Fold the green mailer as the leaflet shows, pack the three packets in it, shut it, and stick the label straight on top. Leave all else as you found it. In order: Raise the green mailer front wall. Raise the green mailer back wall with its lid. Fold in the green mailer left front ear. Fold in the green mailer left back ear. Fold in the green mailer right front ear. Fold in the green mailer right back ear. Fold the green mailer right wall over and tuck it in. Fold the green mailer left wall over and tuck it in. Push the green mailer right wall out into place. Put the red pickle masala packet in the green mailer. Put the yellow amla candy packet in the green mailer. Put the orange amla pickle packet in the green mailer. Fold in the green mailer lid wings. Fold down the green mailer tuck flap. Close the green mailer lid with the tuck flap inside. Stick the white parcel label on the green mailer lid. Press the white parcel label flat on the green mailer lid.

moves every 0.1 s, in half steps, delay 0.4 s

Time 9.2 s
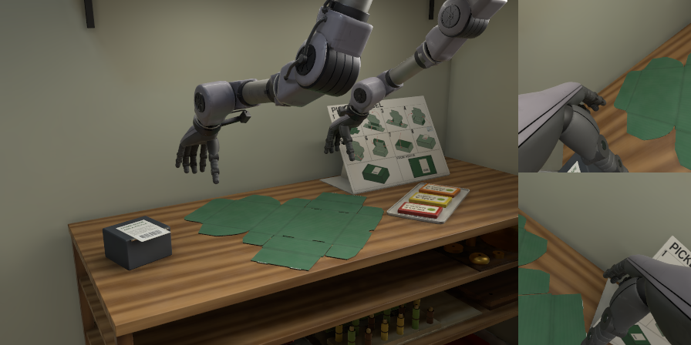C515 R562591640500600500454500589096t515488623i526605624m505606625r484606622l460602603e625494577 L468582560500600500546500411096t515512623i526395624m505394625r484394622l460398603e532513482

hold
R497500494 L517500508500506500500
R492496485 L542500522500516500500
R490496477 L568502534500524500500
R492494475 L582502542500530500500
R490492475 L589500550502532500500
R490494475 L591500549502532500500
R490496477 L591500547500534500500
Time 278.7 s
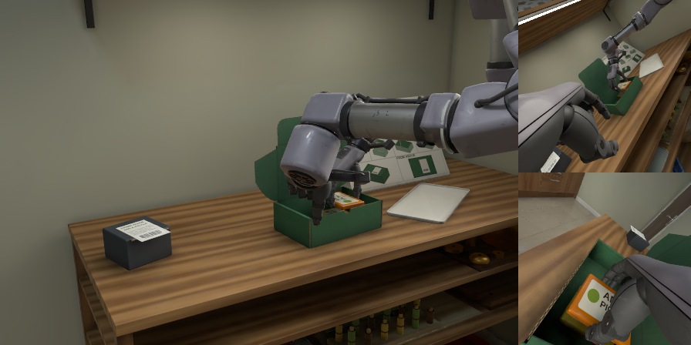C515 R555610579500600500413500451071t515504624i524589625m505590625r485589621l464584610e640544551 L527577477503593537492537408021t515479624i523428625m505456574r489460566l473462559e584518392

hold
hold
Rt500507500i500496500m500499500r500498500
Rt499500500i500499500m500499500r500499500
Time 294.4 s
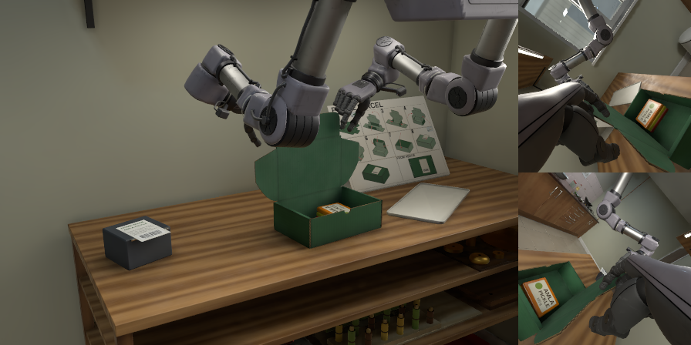C515 R561565610458590492445467424029t515516624i523577626m505544575r489541566l473537560e628538564 L507565575525590535407533482029t515484624i523423626m505456574r489460566l473462559e516539491

R502510500488522505500 L500512498499480488500
R504502498486528505500 L500502496498472484500
R504500496486530505500 L500498496496468484500
R504500496488532499500 L503500494491466489500
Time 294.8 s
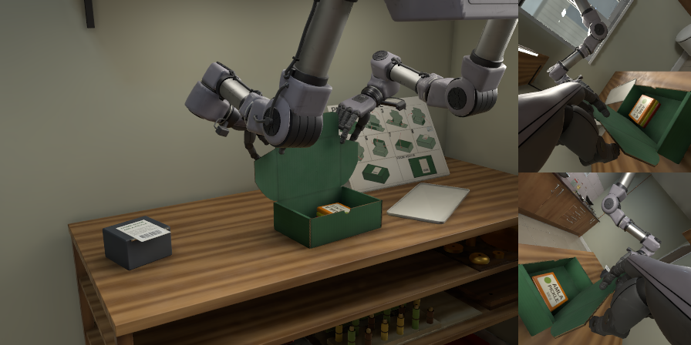C515 R561575609457590491442465426029t515516624i523577626m505544575r489541566l473537560e628539562 L507575575526590536409535479029t515484624i523423626m505456574r489460566l473462559e517539491

R503502494489534491500 L507502493487468495500
R503504492489534487500 L505504493486468497500
R503504492489532489500 L507504493485466495500t501500500
R501504490489532489500 L507504493485466493500
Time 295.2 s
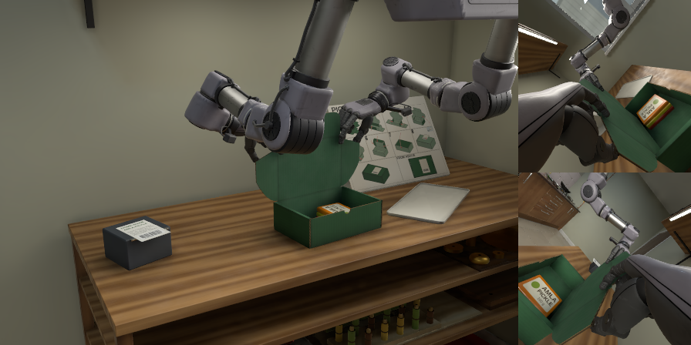C515 R562575609454588492428458444030t515516624i523577626m505544575r489541566l473537560e636541558 L507575574527588538420542458029t514484624i523423626m505456574r489460566l473462559e518541482

R501504490487532491500 L507504493485468491500t502500500
R501504490485534491500t502500500 L507504493485468491500t503500500
R501506490483534494500t503500500 L510506495487468489500t503501500
R501506490483532496500 L510506495489468487500
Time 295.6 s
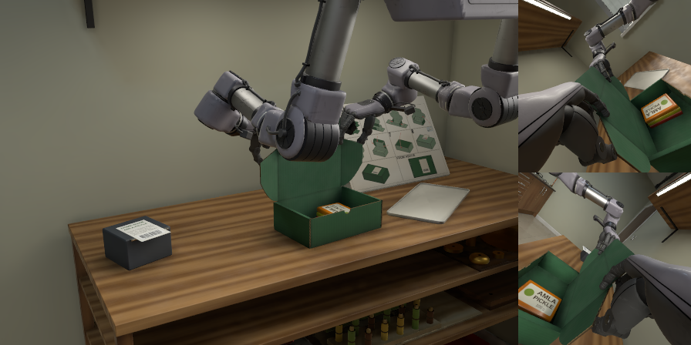C515 R563575607461592495414461467029t513516624i523577626m505544575r489541566l473537560e637543549 L508575573521592534434539436029t513484624i523423625m505456574r489460566l473462559e525543476

R501504490484532500500 L510504495491468485500t503502500
R501504488482534502500t503498500 L512504495492466483500t504502501
R501506488480532502500 L511504493494468482500
R499504488480532506500t503498501 L512504495498468480500
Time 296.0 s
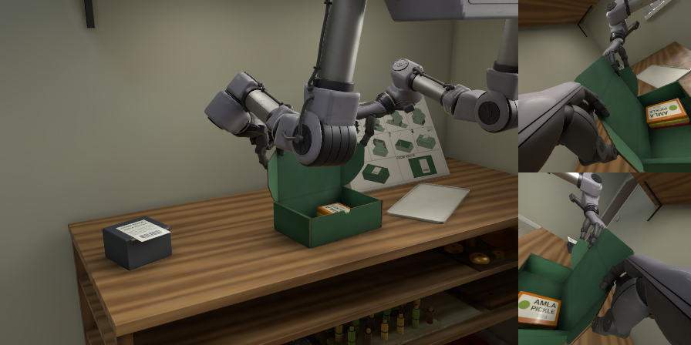C515 R563576605463593493407463493028t514517624i523577626m505544575r489541566l473537560e638544541 L510576571522593530454537419028t514483624i523423625m505456574r489460566l473462559e532544473

R497504488483530510500t503498501 L510504497502470480500
R497504488483530514500 L512504497504470480500
R495502488483530516500 L512504499506470479500
R495502488488528517500 L514502501510470481500
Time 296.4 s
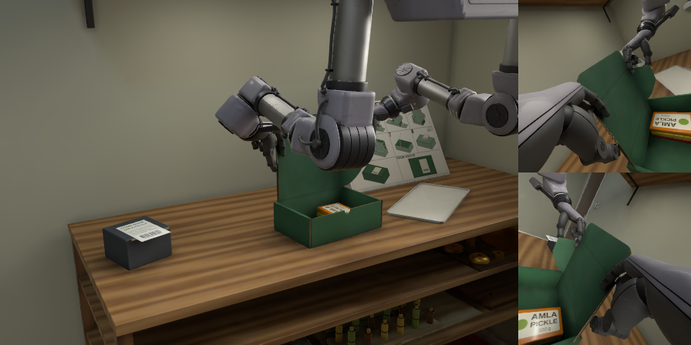C515 R563577603459591489410462521029t515516624i523576626m505544575r489541566l473537560e639545532 L512577571527591533481538410029t515484625i523423625m505456574r489460566l473462559e539544468

R495502488490528521500 L514502501514472481500
R495502488492528523500t502500500 L514502501516474482500t501500500i500498501
R493502489494526523500i500502500 L512502501519474484500
R495502490498522520500 L510500499517476488500
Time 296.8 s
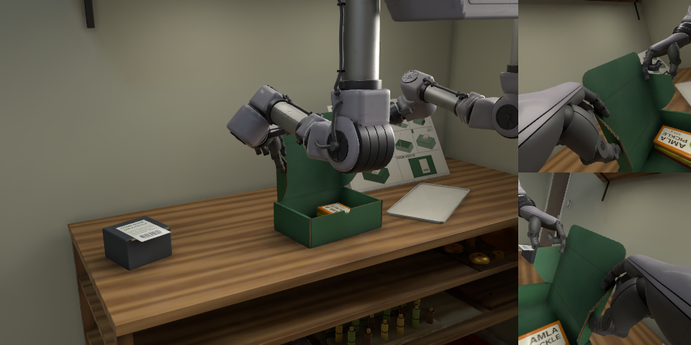C515 R561577600447584489422456544030t516515625i523576626m505544575r489541566l473537560e641544524 L515577571532584543507544410029t516485625i523424625m505456574r489460566l473462559e546544463

R497502492500518516500 L508500499513482493500i500499500
Rt501500500 Lt501500499
Ri500499500 Li500500499
Lt500500499
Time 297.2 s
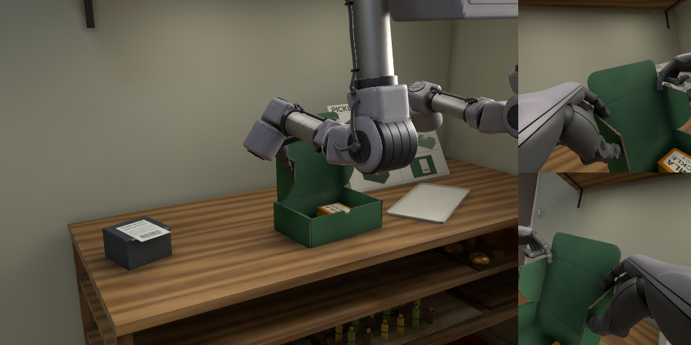C515 R560577598433574497439448559030t516515625i523577626m505544575r489541566l473537560e643543515 L517577571531574559528552420030t516485625i523423626m505456574r489460566l473462559e553542458

R498500500t501501500 Lt500499500
Rt500501500
hold
Lt501498500
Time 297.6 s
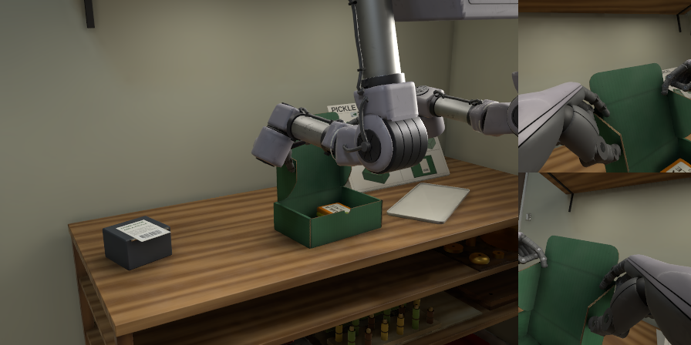C515 R560577598431572500443446562030t516515625i523577626m505544575r489541566l473537560e643542513 L518577571530572563532554422031t515485624i523423625m505456574r489460566l473462559e555542457

hold
Rt500501499
hold
Rt500501499
hold
Rt501502500 Lt500498501
R500500502501494494500t501502501 L498500500494506503500
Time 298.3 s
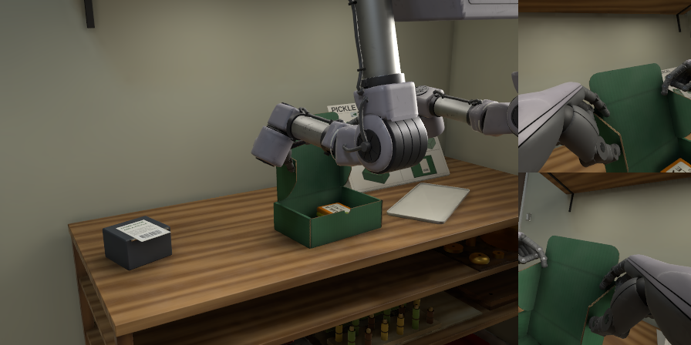C515 R560577598431572499443446562030t515515624i523577626m505544575r489541566l473537560e643542513 L517577571530572563532554422030t515484624i523423625m505456574r489460566l473462559e555542457

R503500506501486488500 L494500501489516507500
R501498510502480482500 L488498503483522512500
R503498512504476480500 L486498503481526514500
R505498512506476479500 L486498501484528518500t501500500
R505498512510476481500 L488498501486528519500
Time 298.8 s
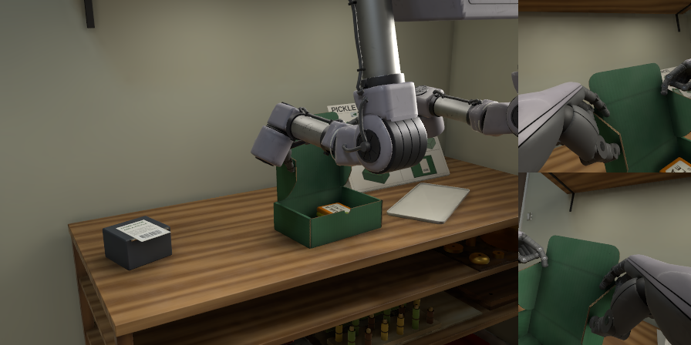C515 R560577598433574498440447560029t515516624i523577626m505544575r489541566l473537560e643543515 L517577571531574559528552420029t515483625i523423625m505456574r489460566l473462559e553542458

R503498510512474483500 L488498501488528521500
R503498510512474483500t501500500 L488498503492530521500t500500499
R503498510513472485500 L488498503496532520500
R501498510513472491500 L490496501500532518500
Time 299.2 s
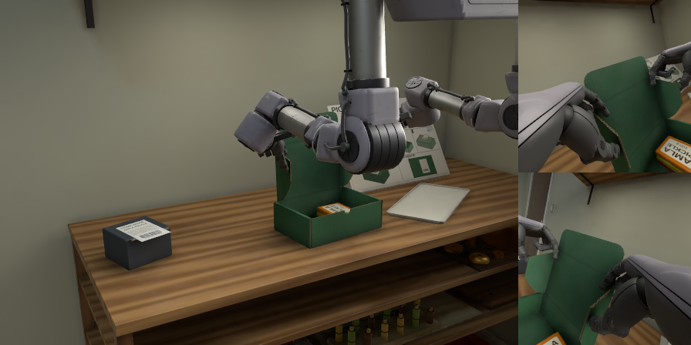C515 R561577600445583490424455546029t515517625i523577626m505544575r489541566l473537560e641544524 L515577571532584543506544410029t515484625i523423625m505456574r489460566l473462559e545544463

R501498510516472494500t499500500 L490492501504532516500
R503494508516472494500t499500500 L490482501503530514500
R505476506514472495500 L485454495503528510500
R507454505510476497500 L483430492500520504500
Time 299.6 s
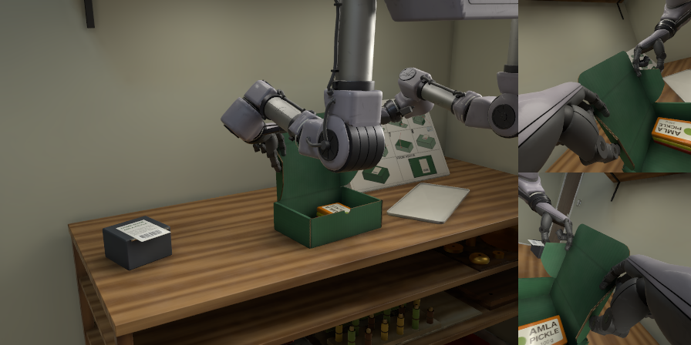C515 R562577602457590489411461525029t516516625i523577626m505544575r489541566l473537560e639545532 L512577571527591532479538410029t515484624i523423625m505456574r489460566l473462559e537544469

R506444499510484501500 L483446490499504488500
R506448495509494507500 L485480493498490474500
R507462491509506513500 L483498492497484466500
R505476491510514517500 L481502494499484466500
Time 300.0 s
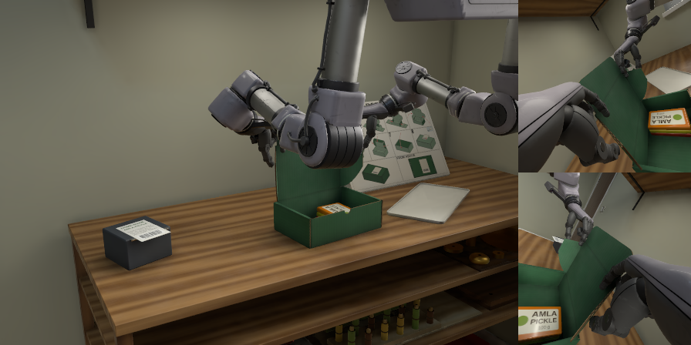C515 R563573604463592491407463502029t515516625i523577626m505544575r489541566l473537560e639544539 L509570570525592529457537418029t515484624i523423625m505456574r489460566l473462559e527543471

R503484490510520521500 L481504492499484466500
R503488490512522523500 L479506492497482466500
R503490488512522523500 L479506490497482466500
R501490488512522521500 L479506492499482468500
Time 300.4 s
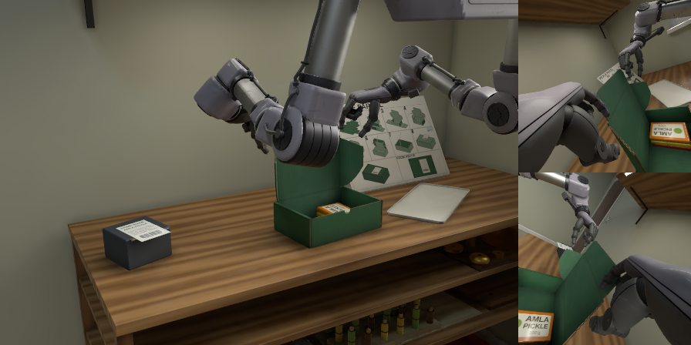C515 R564563603457590498410457498029t515516625i523577626m505544575r489541566l473537560e644544536 L506565568540587529470543415029t515484624i523423625m505456574r489460566l473462559e518540465

R501492490512522521500 L479506492499482468500
R501492488512524523500 L479506492497482468500
R503490488512524523500 L481508490497482468500
R501490488512522523500 L481508492497484468500
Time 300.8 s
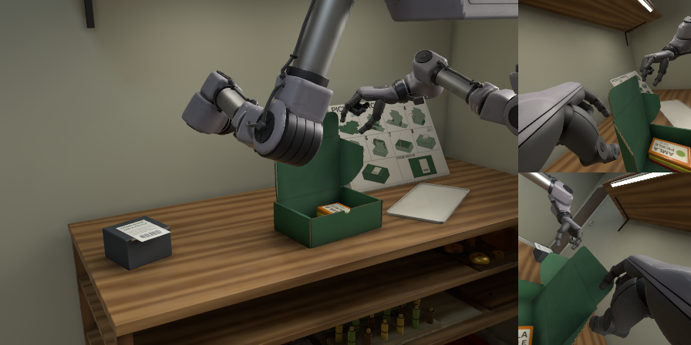C515 R564560601443581513419442507029t515516625i523577626m505544575r489541566l473537560e649543524 L503565567556575534492546411029t515484624i523423625m505456574r489460566l473462559e512537459

R501492488512522521500 L485508493499484466500
R501492490512522521500 L488510497499484468500
R501492488510520521500 L494524499498486474500
R501492490510518519500 L502536504498488480500
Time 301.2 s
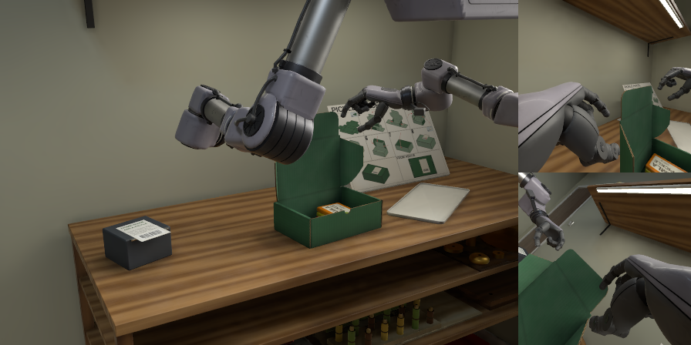C515 R564558600435569530431429515029t515516625i523577626m505544575r489541566l473537560e651541511 L499566565568561541515544411029t515484624i523423625m505456574r489460566l473462559e508535455

R499494494508514515500 L513544511499494488500
R500498496505510510500 L521544512
R500498498 L515528511500500500500
R500498498502502502500 L506510503
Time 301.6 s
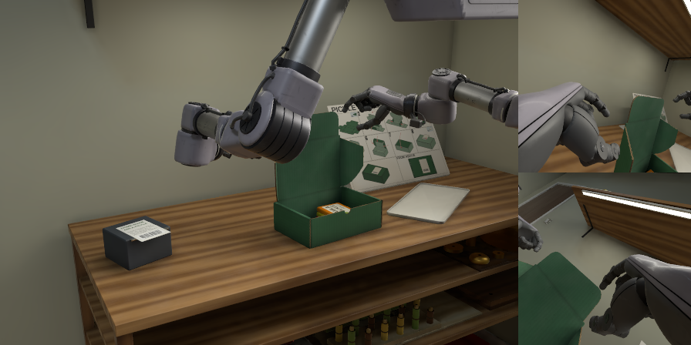C515 R564555598431556546446418518029t515516625i523577626m505544575r489541566l473537560e652538503 L497569565574546549533537413029t515484624i523423625m505456574r489460566l473462559e510536455

hold
hold
Ri500501500
Rt516506500i501511500m500500505r500499501
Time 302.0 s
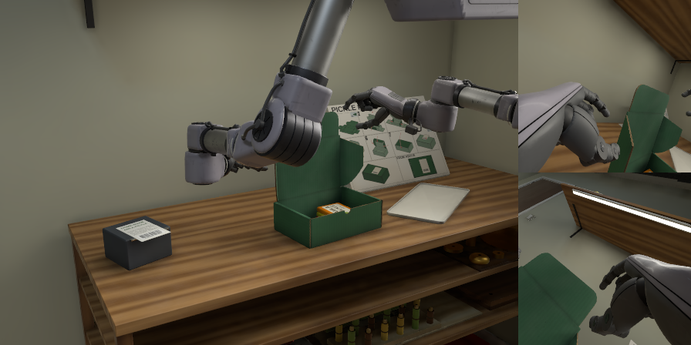C515 R565554597431550552452414519029t515516625i523577626m505544575r489541566l473537560e653538501 L500577567575543550536536414029t515484624i523423625m505456574r489460566l473462559e513538459

Rt541526493i503533495m500511531r500500518l500500506
Rt552549478i506553481m500554550r499523546l499507527
Rt536564462i505548477m500598527r494574547l492543543
Rt498565456m500596493r491600512l484578522
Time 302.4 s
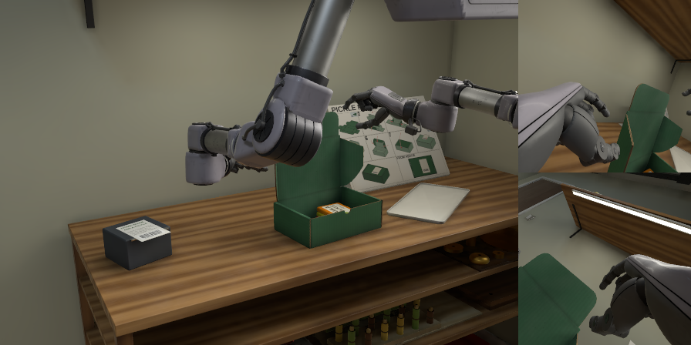C515 R565554597431550552452414519029t518517625i523580626m505543576r489540567l473537560e653538501 L500576567575543550536536414029t515484624i523423625m505456574r489460566l473462559e513538459

Rt484542470m500557476r493578485l484575495
Rt490515490i501507493m500512491r497527487l492537488
Rt496500502i500501499m500491507r500503498l498508494
Rt496492510i499491508m500450522r503472516l502492506
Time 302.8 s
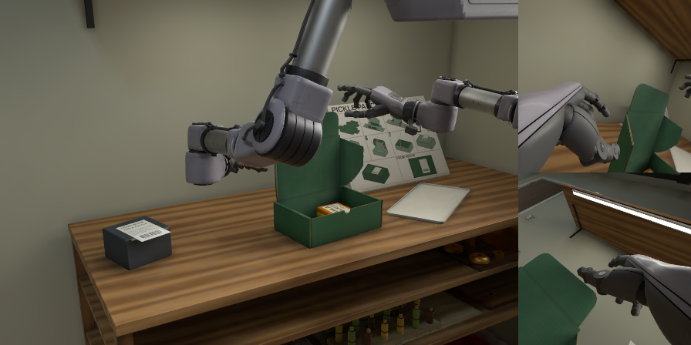C515 R564554597431550552452414518036t573584588i529636604m505634618r484607620l465578605e653538501 L500576567575543550536536414029t515484624i523423625m505456574r489460566l473462559e513538459

Rt488487515i498479517m500406499r507423507l509457513
Rt479482514i497475517m500407457r508404467l516425490
Rt480485509i498481511m500444442r505433443l513433459
Rt487490505r501478449
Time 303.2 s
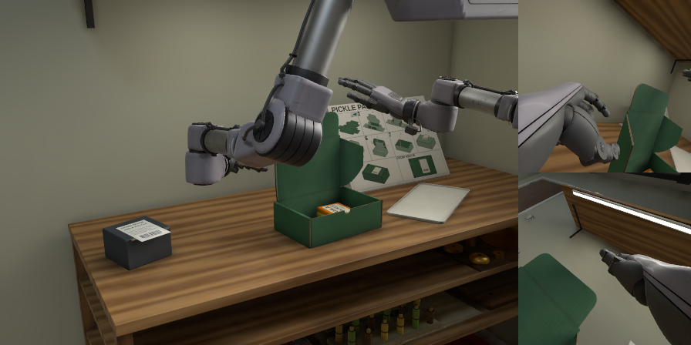C515 R565554597431550552452414518022t558598580i530638603m505632618r481631610l458614593e653538501 L500576567575543550536536414029t515484624i523423625m505456574r489460566l473462559e513538459

Rt495495502i499495502l501494472
Rt497498502m500500494r500501493l500500491
R496502502500500502500m500501495r500500498l500501495
R475512508507498507500t498500499r500500499
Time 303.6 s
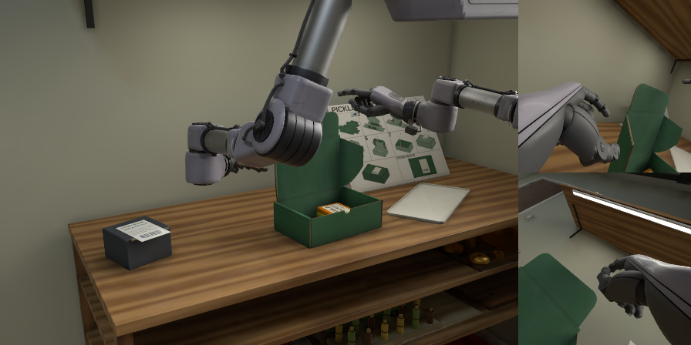C515 R565554597431550552452414518000t536580594i527613620m505539571r489536566l473536564e653538501 L500576567575543550536536414029t515484624i523423625m505456574r489460566l473462559e513538459

R449522517515498515500
R434528524522498520500
R434530526522498522500 L500500500
R452534523518498518500
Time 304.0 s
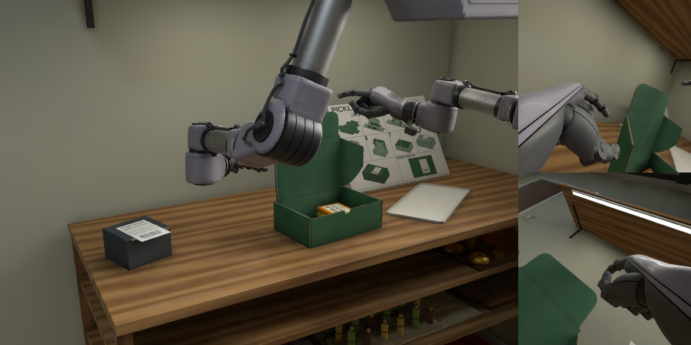C515 R562555598429547553454413517000t533578596i526610621m505540564r489537559l473536554e652539504 L500577567575543550536536414029t515484624i523423625m505456574r489460566l473462559e513538459

R475536512509498509500
R492526505
R498510500
R498502500500500500500
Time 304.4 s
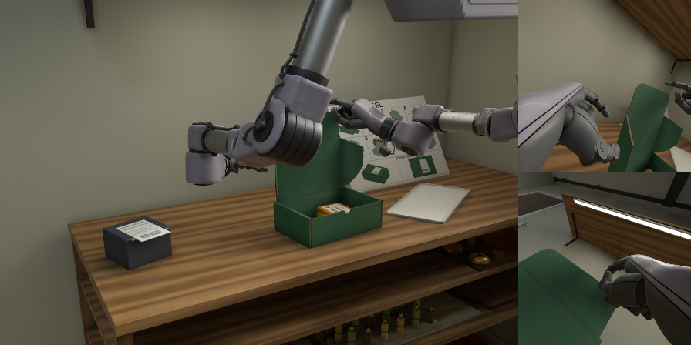C515 R549561603423528558468405503000t533578595i526610621m505540564r489537559l473536554e644543519 L500576567575543550536536414029t515484624i523423625m505456574r489460566l473462559e513538459

hold
hold
hold
R502504498
